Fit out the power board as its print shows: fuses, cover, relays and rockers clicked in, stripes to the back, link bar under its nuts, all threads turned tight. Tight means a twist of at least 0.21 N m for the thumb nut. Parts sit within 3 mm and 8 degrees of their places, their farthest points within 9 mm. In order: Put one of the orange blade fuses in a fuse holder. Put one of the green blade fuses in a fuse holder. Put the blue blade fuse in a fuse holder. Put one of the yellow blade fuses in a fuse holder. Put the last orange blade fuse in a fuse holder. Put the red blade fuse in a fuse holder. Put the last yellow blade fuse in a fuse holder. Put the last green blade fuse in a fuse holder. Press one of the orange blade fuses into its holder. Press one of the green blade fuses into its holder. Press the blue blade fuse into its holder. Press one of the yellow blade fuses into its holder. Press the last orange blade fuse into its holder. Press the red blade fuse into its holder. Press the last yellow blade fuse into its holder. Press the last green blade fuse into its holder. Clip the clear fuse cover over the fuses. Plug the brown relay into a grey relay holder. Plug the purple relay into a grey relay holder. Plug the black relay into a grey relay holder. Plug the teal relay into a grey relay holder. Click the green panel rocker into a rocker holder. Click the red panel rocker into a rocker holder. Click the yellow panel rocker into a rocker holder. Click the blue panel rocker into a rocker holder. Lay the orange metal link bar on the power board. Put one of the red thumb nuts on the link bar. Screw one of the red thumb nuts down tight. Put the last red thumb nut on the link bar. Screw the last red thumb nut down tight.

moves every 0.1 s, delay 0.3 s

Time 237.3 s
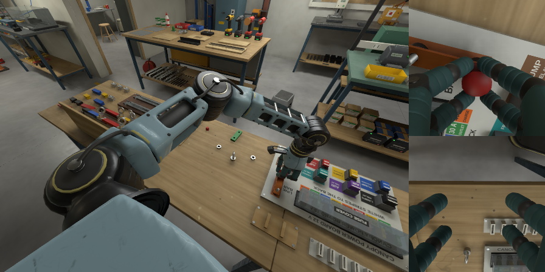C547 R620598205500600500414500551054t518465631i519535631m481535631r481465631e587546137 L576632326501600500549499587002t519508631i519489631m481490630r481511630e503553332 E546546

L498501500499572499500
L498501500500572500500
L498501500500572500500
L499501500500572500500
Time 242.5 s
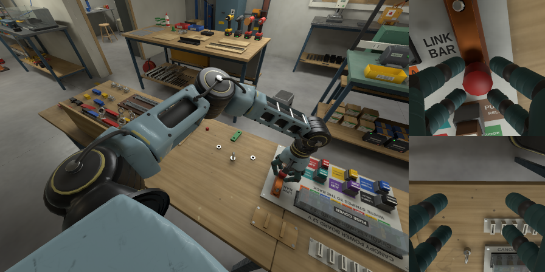C547 R620598205500600500414500551054t518465631i519535631m481535631r481465631e586546136 L576632326500600502423499564022t519519631i519481631m481481631r481519631e504550331 E546546

hold
hold
hold
L499500500t500495500i500505500m500505500r500495500
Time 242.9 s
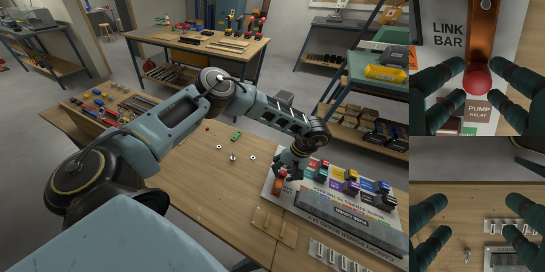C547 R620598205500600500414500551054t518465631i519535631m481535631r481465631e586546136 L576632326500600501410499543022t519519631i519481631m481481631r481519631e504550331 E546546

L499501500
Lt500494500i500505500m500505500
Lt500495500i500505500m500505500r500495500
L498500500500501500500t500499500i500501500m500501500r500499500
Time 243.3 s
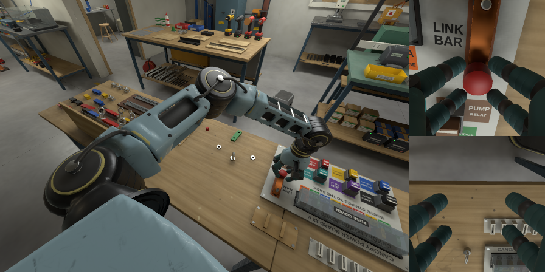C547 R620598205500600500414500551054t518465631i519535631m481535631r481465631e586546136 L576632326500600501410499543018t519517631i519483631m481483631r481517631e504550330 E546546

L498500500500505500500t500496498i500506498m500506498r500494498
L498500500500521500500t500494497i500509496m500509496r500491496
L498499500500538499500t500497499i500505498m500505498r500494498
L498499499500555499500t500497499i500504498m500505498r500494498
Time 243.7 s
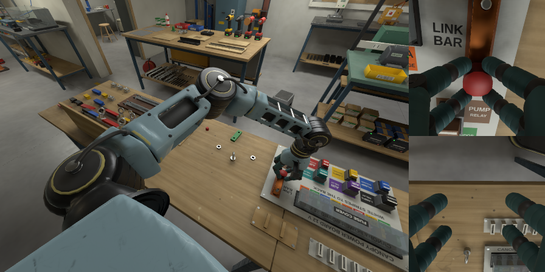C547 R620598205500600500414500551054t518465631i519535631m481535631r481465631e586546136 L576632326499600501410499544009t519512631i519487631m481487631r481514631e505550330 E546546

L498499499500564500500i500505498m500506498r500494498e498502501
L498499500500569500500t499496498i500507497m500507497r500492497
L499499500500571500500t499495498i500508497m500508497r500491496
L499499500500572500500t499495498i500509496m500509496r500490496
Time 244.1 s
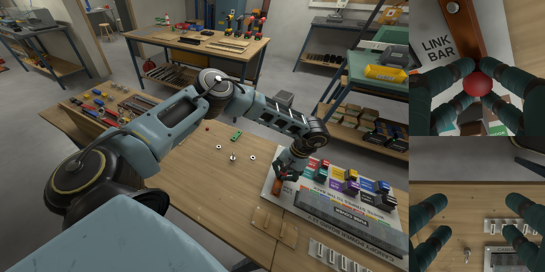C547 R620598205500600500414500551054t518465631i519535631m481535631r481465631e586546136 L576632326501600501451499587003t519509630i519491630m481490630r481511630e503551331 E546546

L499499500500572499500t500494498i500509496m500510496r500489496
L499499500500571499500i500509496
L499499500500571499500
L499499500500571500500
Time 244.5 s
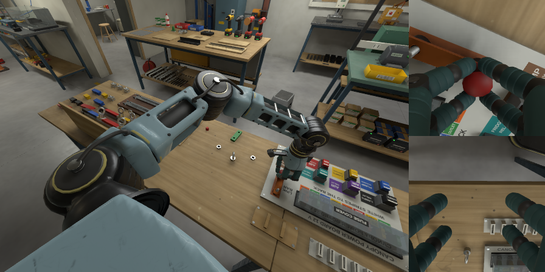C547 R620598205500600500414500551054t518465631i519535631m481535631r481465631e586546136 L576632326501600500526499597001t519509629i519491629m481491630r481510630e503552332 E546546

L499499499500571500500
L499499499500572499500e502501500
L499499499500572499500
L499499499500572499500
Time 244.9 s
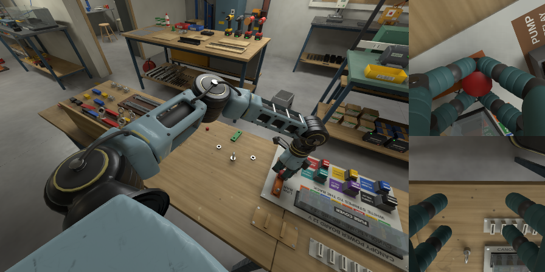C547 R620598205500600500414500551054t518465631i519535631m481535631r481465631e586546136 L576632326501600499595500531000t519508629i519491629m481491630r481509630e502555332 E546546

L499499499500571500500
L499499499500571500500
L499499499500571499500
L499499499500572499500
